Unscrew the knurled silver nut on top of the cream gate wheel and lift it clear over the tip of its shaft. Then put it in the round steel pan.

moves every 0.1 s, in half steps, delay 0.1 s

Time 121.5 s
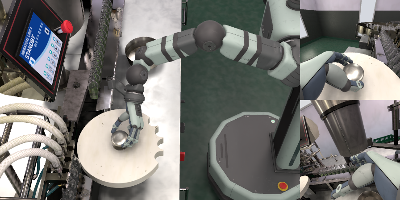C552 R499752567471536411405503532081t513490603i518589604m503590605r489590602e591729647 L471785432437564456443500582050t513492605i520428606m503431606r492464547e542729483

L508498491500572500500t500503500i500497500m501497500e552414434
L508500491502586499500t500507500i500494500m501492499r500501503e563420416
L507502492504592499500i500495500m502492499r500502505e569440395
L504504492504592499500t500503500i500498500m501496499r500502506
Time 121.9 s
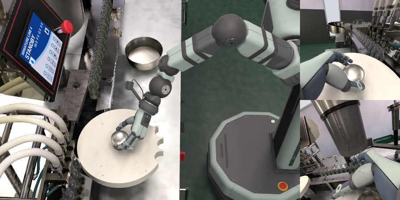C552 R499751567471536411405502532081t513490603i518589604m503590605r489590602e591729647 L471785432424565496495500600059t513497605i520424606m504426605r492464548e553711468

L500502490503590500500i500501500r500501505
L497498490501588502500t500499500r500501504
L495496491501590502500r500500503
L494496492501592502500
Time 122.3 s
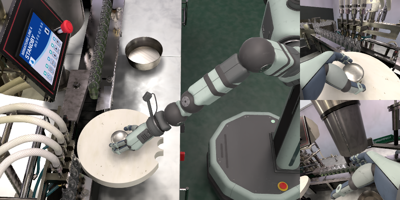C552 R499751567471536411405502532081t513490603i518589604m503590605r489590602e591729647 L471785431438564544557499582062t513498605i520424606m505423605r492466554e566707443

L495498494500588503500
L497500493498580501500
L499500493500562500500
L502500496500544500500
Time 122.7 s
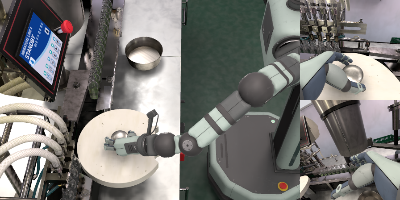C552 R499751567471536412405502532081t513490603i518589604m503590605r489590602e591729647 L471785431474564572594500534062t513498605i520424606m505423605r492466555e566723427

L503498497498524501500
hold
hold
hold
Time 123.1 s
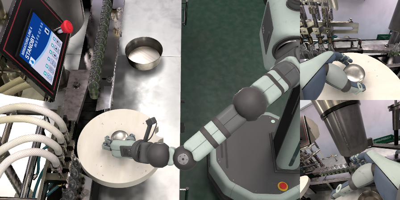C552 R499751567471536411405502532081t513490603i518589604m503590605r489590602e591729647 L471785430485564575598500519062t513498605i520424606m505423605r492466555e563734423

hold
L501500502
Lt500497500i500502500m500503501
Lt500494500i500506500m500507501
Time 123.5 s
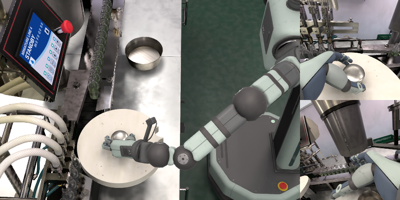C552 R499751567471536411405502532081t513490603i518589604m503590605r489590602e591729647 L471785430485564575598500520062t513498605i520424606m505423605r492466555e563734423

L504498502500498500500t500491500i500509500m500510500
Lt500497500i500501500m500501500
L503498503500494500500t500489500i499503500m500504499r500500499
L503498503500490500500t501477497i499509499m500509498r500500497
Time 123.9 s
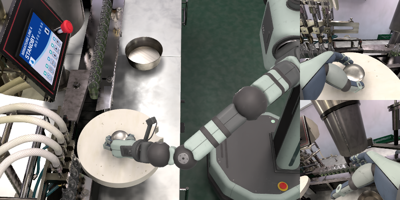C552 R499751567471536411405502532081t513490603i518589604m503590605r489590602e591729647 L471785430484564575598500521052t513493605i520429606m505429606r492466555e563733424

L504498505500476500500t502469494i499514499m500514497
L504498505500454500500
L507498505500434500500t503469493i499516498m500515497r500500498
L508498507497420500500t502469492m500513497r500500498
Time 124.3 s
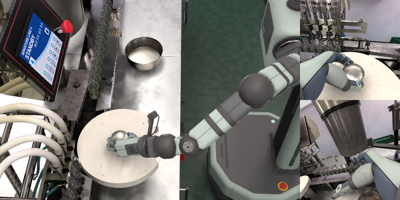C552 R499751567471536412405502532081t513490603i518589604m503590605r489590602e591729647 L471785431466564569589499545047t513491605i520430606m505432605r492466553e566724427

L508498507496414498500r500500498
L506500508496412498500t502471494i498515498m500510498r500500498
L506500508497414500500t501475495i498513498m501508498r500500498
L505500506496416501500t501478496i498511499m501506499r500499498
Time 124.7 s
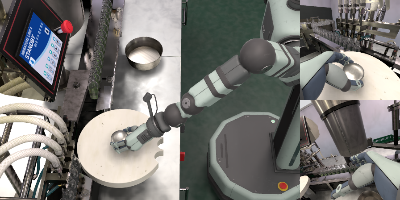C552 R499751567471536411405502532081t513490603i518589604m503590605r489590602e591729647 L471785431432565535545499589045t513490605i521430605m504434605r492466550e567708442

L503500507496416501500t500483497i499509499m501504499r500499498e430516623
L501498507497414500500t499485498i499508500m501503499
L499496506497414500500t499486498i499509499r500499498
L499496506496418501500t499484498i499510499m501505498
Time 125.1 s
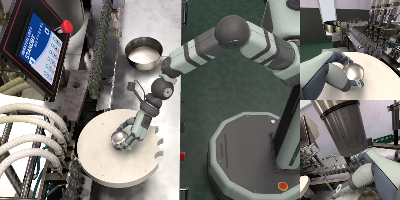C552 R499752567471536411405503532081t513490603i518589604m503590605r489590602e591729647 L471785432425565489485500599047t513490604i520429605m504432605r492465548e554710466

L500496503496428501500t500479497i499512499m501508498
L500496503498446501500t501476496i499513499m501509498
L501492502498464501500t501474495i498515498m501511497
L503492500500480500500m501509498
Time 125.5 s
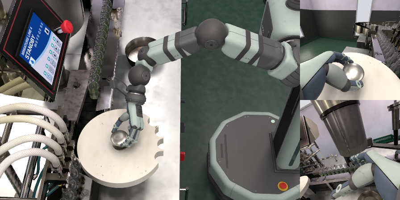C552 R499752567471536411405503532081t513490603i518589604m503590605r489590602e591729647 L471785432438564455441500581046t512490604i521430605m505434605r492464547e543726481

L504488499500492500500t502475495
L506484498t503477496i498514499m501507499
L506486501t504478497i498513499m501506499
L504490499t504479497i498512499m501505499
